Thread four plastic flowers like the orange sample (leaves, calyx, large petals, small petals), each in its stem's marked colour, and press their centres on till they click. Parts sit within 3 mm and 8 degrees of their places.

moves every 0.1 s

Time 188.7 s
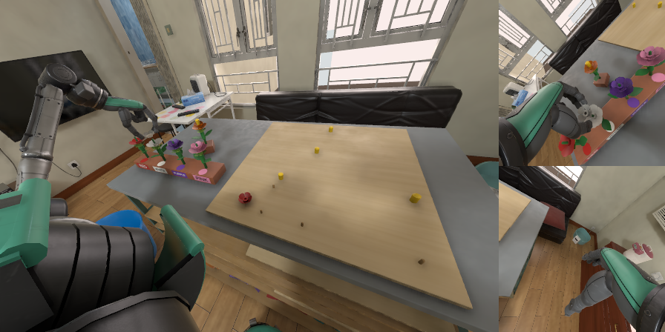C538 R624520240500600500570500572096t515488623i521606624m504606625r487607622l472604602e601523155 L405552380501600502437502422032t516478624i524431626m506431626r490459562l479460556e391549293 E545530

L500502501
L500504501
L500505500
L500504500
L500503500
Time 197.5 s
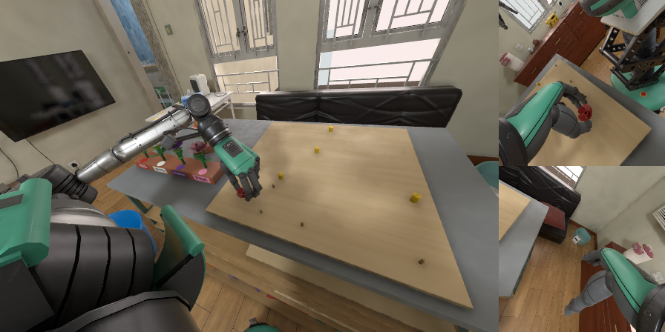C538 R624520240500600500570500572096t515488623i521606624m504606625r487607622l472604602e601523155 L484578325501600499429502570032t515477625i524430625m506431625r490459562l479460556e397545305 E545530

L486487509500494500500
L476481515500489500500
L468479519500485500500e493515483
L462477523500483500500
L461475525500482500500
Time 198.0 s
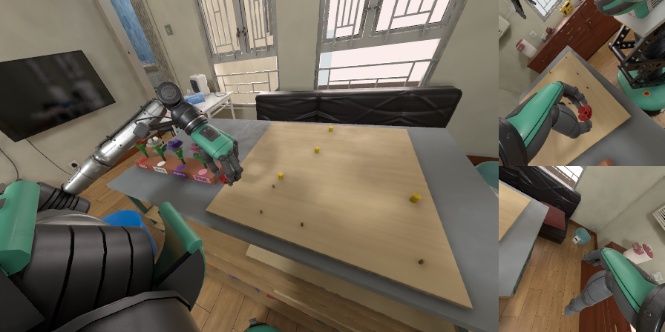C538 R624520240500600500570500572096t515488623i521606624m504606625r487607622l472604602e601523155 L471569333502600499416502554032t515477625i524430625m506431625r490459562l479460556e394551298 E545530

L460474525500481501500
L460474525500481501500t502495499i499504500e498504494
L460474526500481501500
L459476526500481500500e496494495
L459481526500481500500e495489495
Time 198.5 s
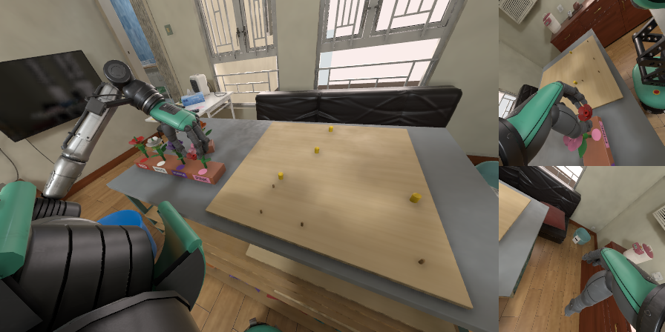C538 R624520240500600500570500572096t515488623i521606624m504606625r487607622l472604602e601523155 L450556346503600499403503523032t516477625i524430626m506431625r490459562l479460556e392551294 E545530

L459487525500481501500e494488493
L460491526500481501500e495489494
L461493526500481501500e497492497
L460494526501481501500e499495500
L460496526501481501500t499495499m500501500e500496502
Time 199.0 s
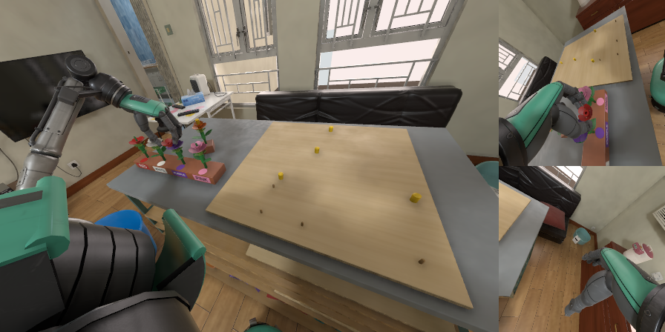C538 R624520240500600500570500572096t515488623i521606624m504606625r487607622l472604602e601523155 L429551359503600500401503489032t516478624i524430626m506431625r490459562l479460556e390547292 E545530

L460496527501481500500e501496504
L460497526500481501500
L460498526500481501500
L461498526501482501500
L460498527501481501500
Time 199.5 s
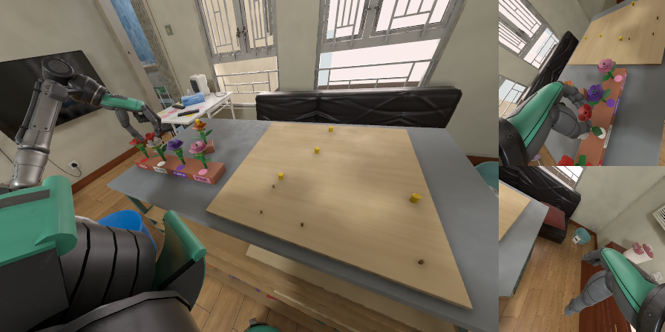C538 R624520240500600500570500572096t515488623i521606624m504606625r487607622l472604602e601523155 L409550373503600501410503457032t515477624i524430626m506431626r490459562l479460556e391544295 E545530

L460498527501481501500
L460499526500481501500
L461499526500481501500
L463499525501482501500
L467500523501484501500
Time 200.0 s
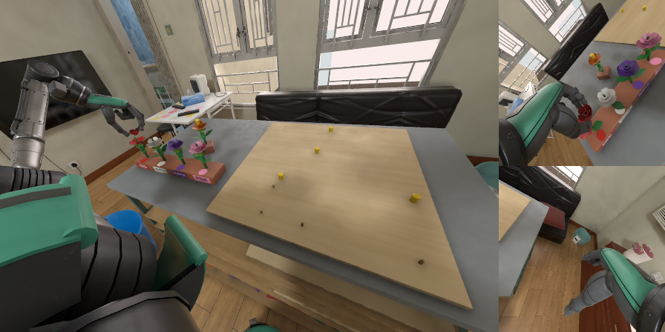C538 R624520240500600500570500572096t515488623i521606624m504606625r487607622l472604602e601523155 L390549385503600501427503432032t515477624i524430626m506431626r490459562l479460556e394538301 E545530

L477505516501489501500
L487508510500494501500
L494506504
hold
L500499500501500501500
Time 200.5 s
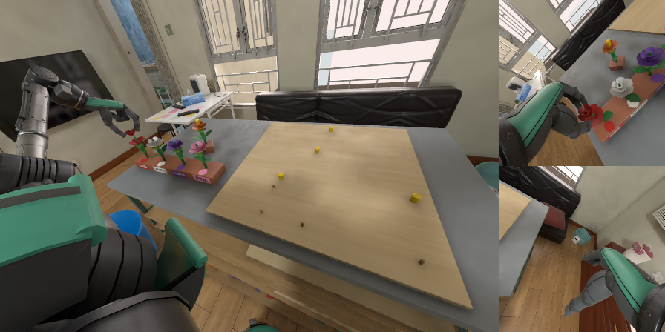C538 R624520240500600500570500572096t515488623i521606624m504606625r487607622l472604602e601523155 L382552391502600501437503422032t515477624i524430626m506431626r490459562l479460556e396536305 E545530

hold
hold
L501502501
L502505501t502495500
L501505501
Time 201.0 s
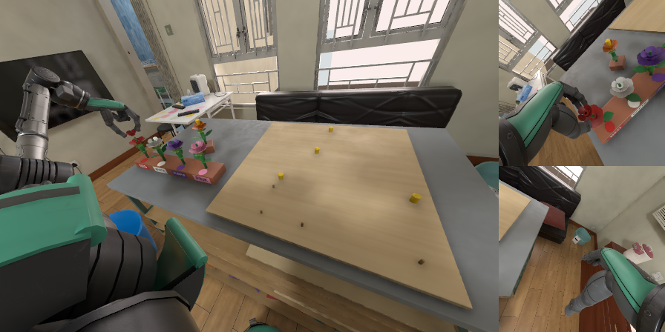C538 R624520240500600500570500572096t515488623i521606624m504606625r487607622l472604602e601523155 L382552391502600502437503422032t515478624i524430626m506431626r490459562l479460556e396536304 E545530

L500504500
L500504500
L500504500
L500505500
L500507500t500495499
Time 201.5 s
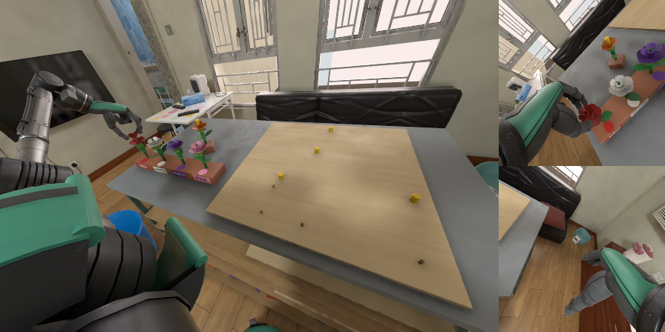C538 R624520240500600500570500572096t515488623i521606624m504606625r487607622l472604602e601523155 L382554391502600502437503422032t516478625i524430626m506431626r490459562l479460556e395537303 E545530

L500507500
L500505500
L500504500e500504500
L500504500e501506500
Le501504500
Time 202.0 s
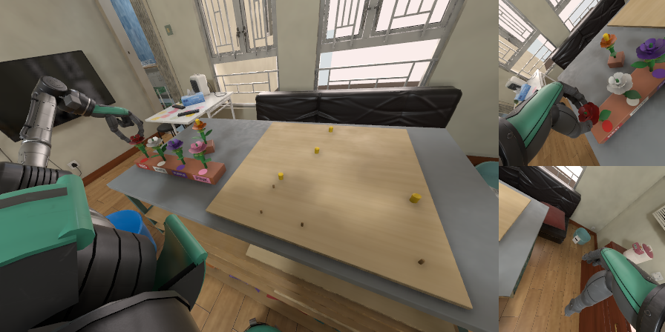C538 R624520240500600500570500572096t515488623i521606624m504606625r487607622l472604602e601523155 L382558391502600502437503422032t516478625i524430626m506431625r490459562l479460556e395539302 E545530

L500501500
hold
hold
Lt500497500i500502500
Lt500501500i500501500m500501500
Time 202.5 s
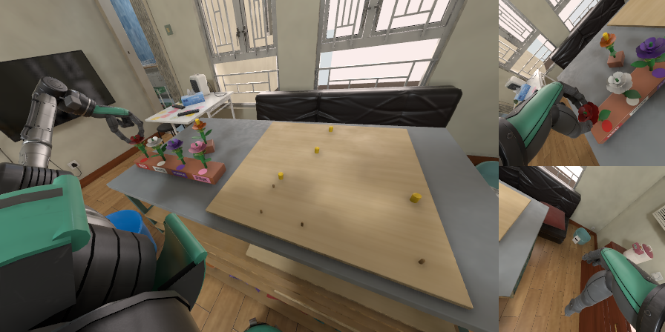C538 R624520240500600500570500572096t515488623i521606624m504606625r487607622l472604602e601523155 L382558391502600502437503422032t516478625i524430626m506431626r490459562l479460556e395539302 E545530

Li500499500m500499500
Lt500501500i500498500m500498500
Lt500502500i500497500m500497500
Lt500503500i500497500m500496500
Li500496500m500496500r500500501l500500501
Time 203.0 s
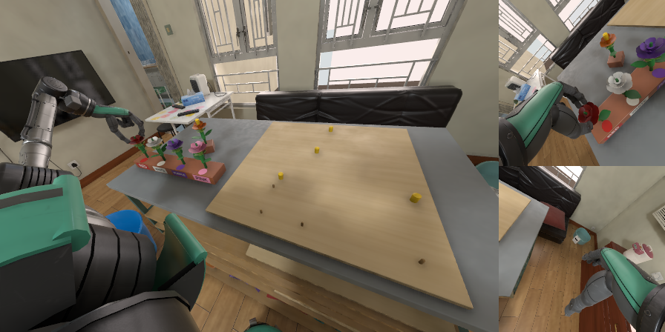C538 R624520240500600500570500572096t515488623i521606624m504606625r487607622l472604602e601523155 L382558391502600502437503422038t516481625i524427626m506428626r490459562l479460556e395539302 E545530

Lt500501500r500500502l500500502
Lt500499499i500499499r500501503l500501502
Lr500500502l500501502
L501495499t499499500r500500502
L501487499t499500500l500500501
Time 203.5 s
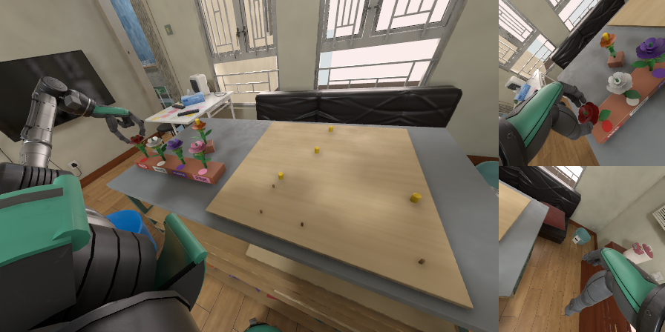C538 R624520240500600500570500572096t515488623i521606624m504606625r487607622l472604602e601523155 L382557391502600502437503422040t516481624i524425625m506425626r490459565l478461558e395539302 E545530

L506483498500501500500t499495500i500505500m500506500l500500501
L515486495500502500500t500495500
L527492490500504500500t500495500i500505500m500506500
L538497485500505500500t500496500i500505500m500504500
L546499482500506500500t500499500i500501500m500502500
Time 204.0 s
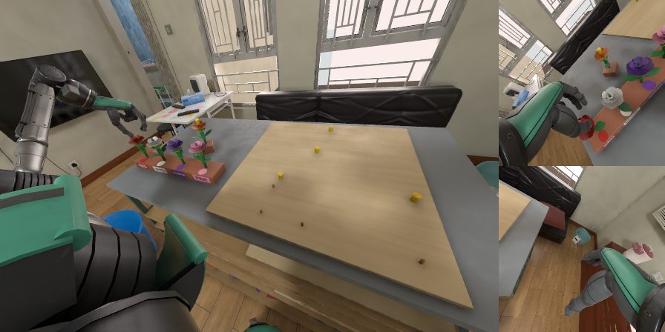C538 R624520240500600500570500572096t515488623i521606624m504606625r487607622l472604602e601523155 L392552387501600502433503426028t515475624i524431625m506432626r490459566l478461559e392541298 E545530

L551500481500507499500t500497499i500502500m500502499r500500498l501500499
L553500480500508499500t500499500r500501500l501500500
L553500480499508499500t500497500i500502500m500502500r500500499l501500499
L553500480499508499500t500500501m500499500r500500501l500500501e499508492
L553500481500508499500t500498500i500502500m500501500l500500501e500509496
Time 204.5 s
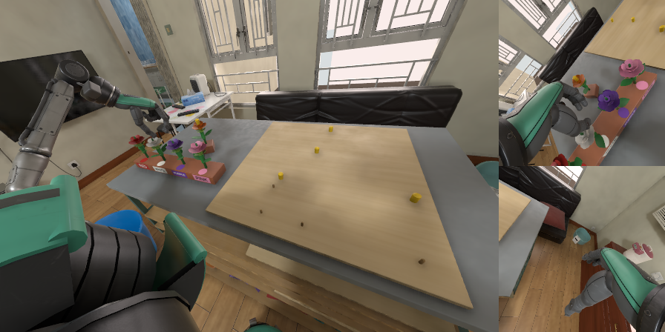C538 R624520240500600500570500572096t515488623i521606624m504606625r487607622l472604602e601523155 L419552377501600502424502435023t515472624i524434625m506435625r490460565l479461559e389546291 E545530

L553500481500508499500t500501500i499500500m500499500
L553500480500508499500i500499500
L553500480500508499500t500501500i500499500
L553500480499508499500
L552501481499507499500e504499509
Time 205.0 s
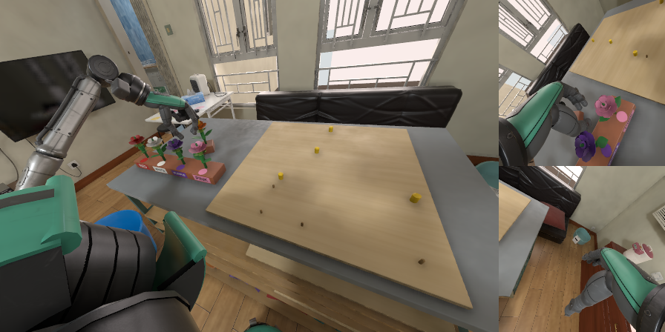C538 R624520240500600500570500572096t515488623i521606624m504606625r487607622l472604602e601523155 L446552367502600502416503446024t515473624i524434625m506434625r490459566l479461560e390546291 E545530

L552502481500507499500e505500511
L551507481500507499500
L550515481500508500500
L548521482500507500500
L548523483500507499500
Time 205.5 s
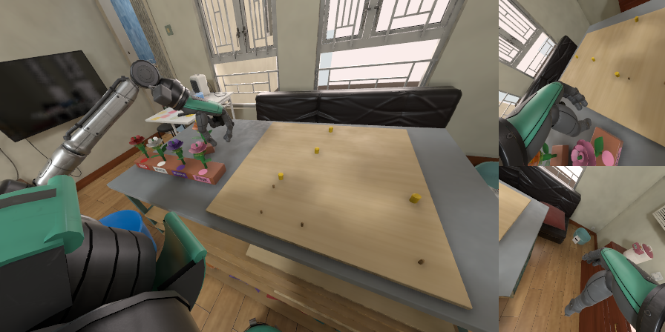C538 R624520240500600500570500572096t515488623i521606624m504606625r487607622l472604602e601523155 L473558357502600501410502457024t515473624i524434625m506434625r490459566l479461560e392544297 E545530

L547523483500507499500
L547522482500507499500e511495517
L547522482500507499500
L547522483501507499500
L544521484501506499500
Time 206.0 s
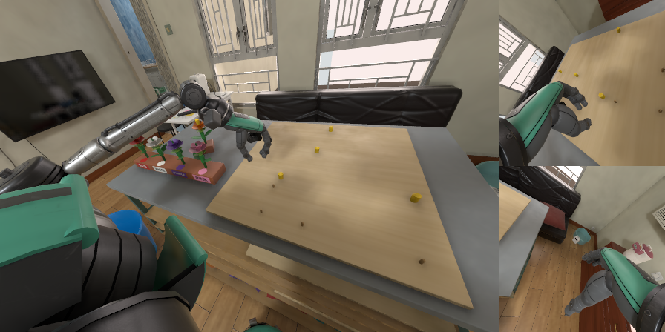C538 R624520240500600500570500572096t515488623i521606624m504606625r487607622l472604602e601523155 L497569347503600501405503469024t515473624i524434625m506434625r490459566l479461560e397540306 E545530

L538519486500505499500
L527516490500504499500
L516513494
L507509497
L502504499
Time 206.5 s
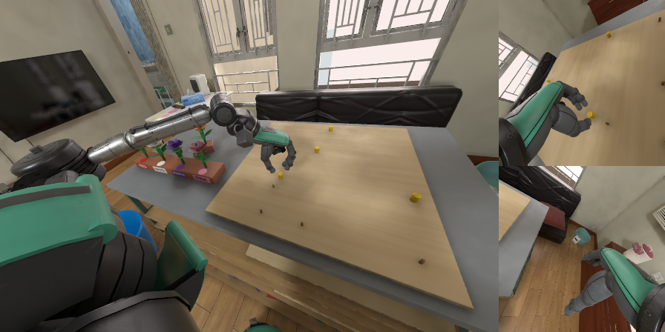C538 R624520240500600500570500572096t515488623i521606624m504606625r487607622l472604602e601523155 L510577342504600501403504475024t515473624i524434625m506434625r490459566l479461560e403537314 E545530

hold
hold
L500504500500501500500
L500509500
L500511500
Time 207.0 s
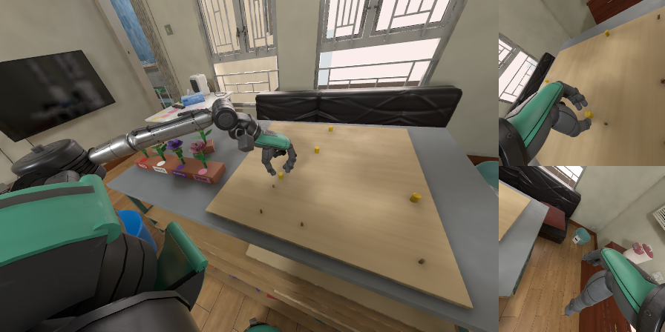C538 R624520240500600500570500572096t515488623i521606624m504606625r487607622l472604602e601523155 L510579342504600501403504475024t515473624i524434625m506434625r490459566l479461560e403537314 E545530

L500511501
L500509500
L500506500
L500503500
hold
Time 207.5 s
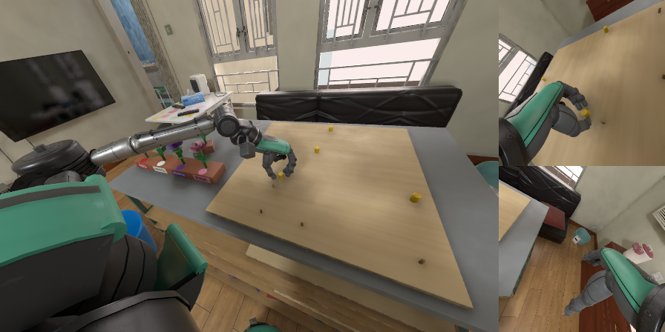C538 R624520240500600500570500572096t515488623i521606624m504606625r487607622l472604602e601523155 L510584342504600501403504475024t515473624i524434625m506434625r490459566l479461560e403537314 E545530

hold
Lt500497500i500503500m500502500
Lt500495500i500505500m500505500
Lt500495500i500505500
Lt500495500i500505500m500505500
Lt500496500i500505500m500505500
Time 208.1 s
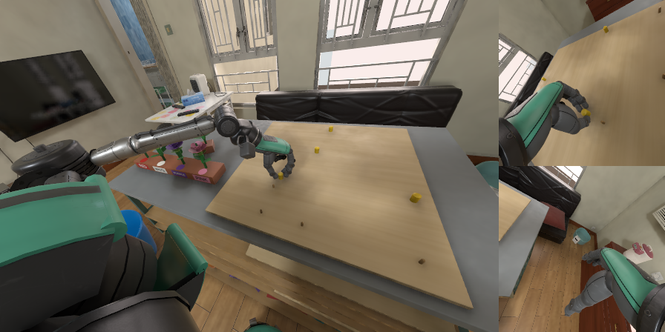C538 R624520240500600500570500572096t515488623i521606624m504606625r487607622l472604602e601523155 L510584342504600501403504475014t515468624i524439625m506439625r490459566l479461560e403537314 E545530

Lt500496500i500505500m500505500
Lt500498500i500501500m500501500
Lt500496498i499501499m500500499r500500498l500500498
Lr500500497
L500497500t500494499i499504499m500503499l501500497
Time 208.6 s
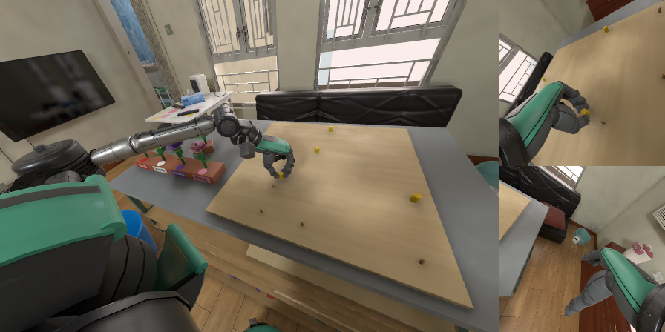C538 R624520240500600500570500572096t515488623i521606624m504606625r487607622l472604602e601523155 L510584342504600501403504475009t515465624i523441625m506441625r490459564l479461558e403537314 E545530

L500493500t501495499r500500497
L500487499l500499498
L500485499i500504499r500499498
L500489500
L500495500500500501500
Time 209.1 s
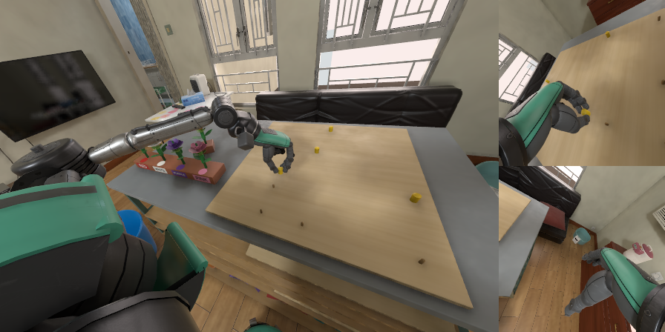C538 R624520240500600500570500572096t515488623i521606624m504606625r487607622l472604602e601523155 L510578342504600501403504475008t515465624i524442626m506443625r490459561l478460556e403536314 E545530

hold
L500500500t501494499r500500499l500500499
L499499501
L493495504500498499500
L486489509500495499500
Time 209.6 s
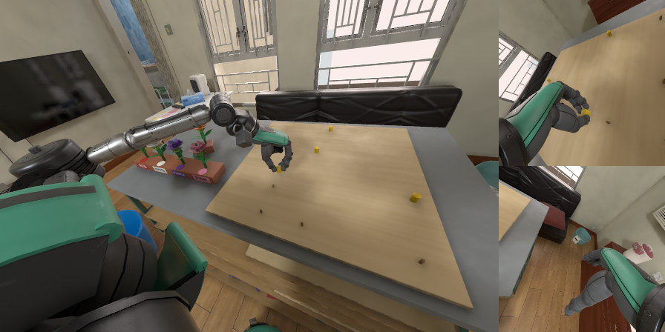C538 R624520240500600500570500572096t515488623i521606624m504606625r487607622l472604602e601523155 L508577343504600501404504473008t515465625i524442626m506443625r490459560l478460555e403536313 E545530

L477484516500492499500i499504499
L469480522500490500500t501494498e487508484
L461478524500487500500r500499499l501499499e485510481
L457477524500486500500e485510480
L454474522500485499500e488510478
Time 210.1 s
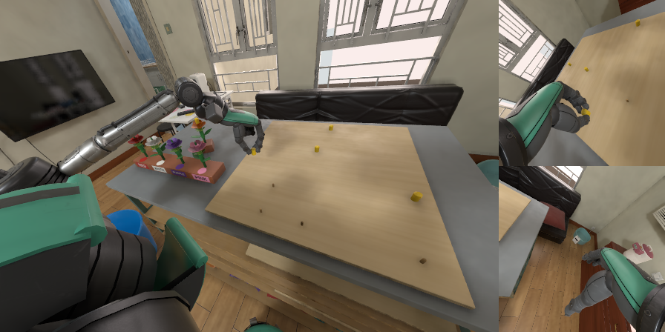C538 R623519240500600500570500572096t515488623i521606624m504606625r487607622l472604602e601523155 L492567353504600502410505456008t515465624i524442626m506443625r490458559l479459554e396540304 E545530

L453475517500485499500
L451475513500485499500
L451476509499485500500
L450476505499486500500e492510480
L451477501500486500500e492511479
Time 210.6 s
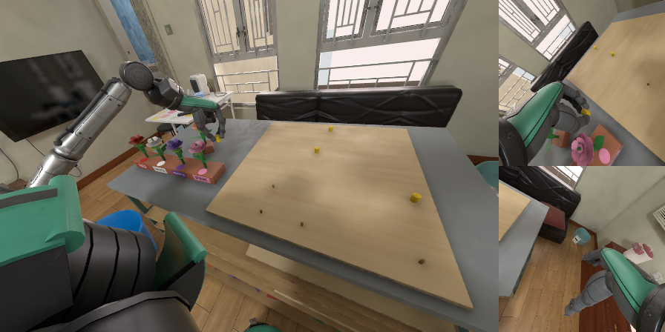C538 R624520240500600500570500572096t515488623i521606624m504606625r487607622l472604602e601523155 L465554360506600503427506432008t515465624i524442626m506443625r490458559l479459554e390546293 E545530

L455482499500487500500e493511480
L461491497500489500500
L474500498500493500500
L486505499500496501500
L495505500
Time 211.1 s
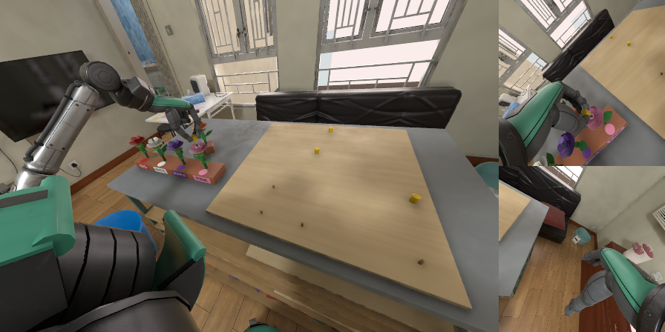C538 R624520241500600500570500572096t515488623i521606624m504606625r487607622l472604602e601523155 L450552360506600504437507422008t515465624i524442626m506443625r490458559l479459554e388550284 E545530

hold
hold
hold
L500502500
L500504499
L500504499
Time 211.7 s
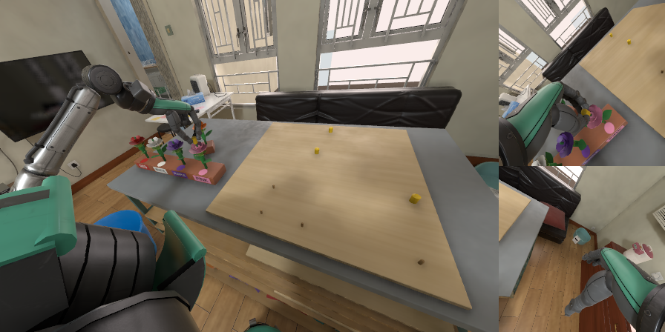C538 R624520241500600500570500572096t515488623i521606624m504606625r487607622l472604602e601523155 L450553360505600504437506422008t515465624i524442626m506443625r490458559l479459554e388550284 E545530

L500504500
L500504500
L500504500t502494498i499505498
L500504500
L500504500
